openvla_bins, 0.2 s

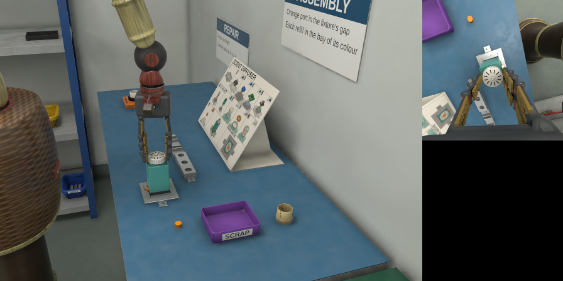R -155 35 1122, -1 89 45, -100 0 -2, 50. Base. Camera 670, 1 -89 -45

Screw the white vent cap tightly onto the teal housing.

128 129 128 126 185 157 90 128 128 128
